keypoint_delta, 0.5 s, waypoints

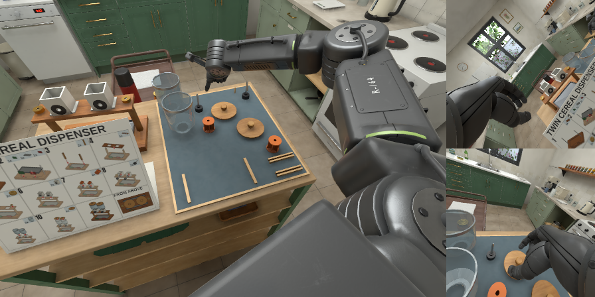R -46 429 620, -33 94 13, 33 -1 95, 23, tips 13 15 105, 13 65 105, 5 37 62, -8 34 55, -18 33 50. L -556 178 184, -10 93 36, 1 36 -93, 16, tips 13 -25 105, 20 -53 105, 5 -54 106, -8 -34 55, -18 -33 50. Base. Head -33 52. Camera 634, 0 79 61, 100 0 0

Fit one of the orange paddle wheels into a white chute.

R576627447427445548412446504t501519496i502479496m500500500r500500500l500500499 L500500500500502496499499504t500500500i500500500m500500500r500500500l500501499 B500500500
